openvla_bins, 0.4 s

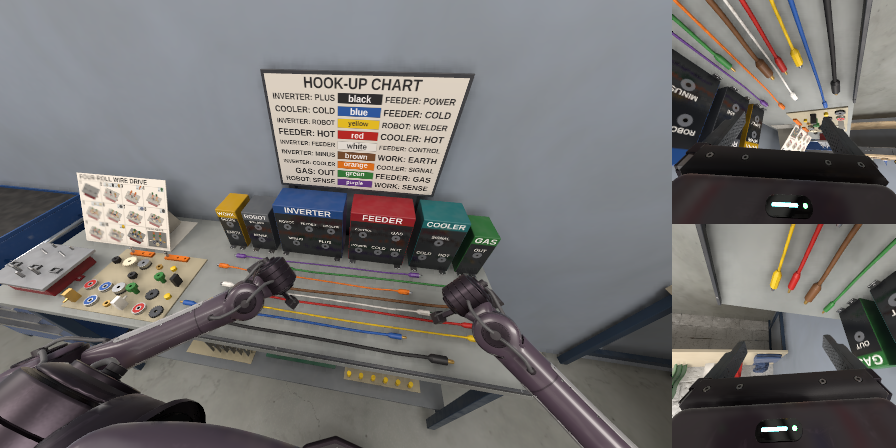R 397 232 579, 66 42 62, -24 -66 71, 110. L -237 165 657, -52 25 82, -63 53 -56, 110. Base. Camera 1609, 0 -75 -66

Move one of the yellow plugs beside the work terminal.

131 158 156 128 149 146 162 125 158 156 131 100 101 162 128 128 128
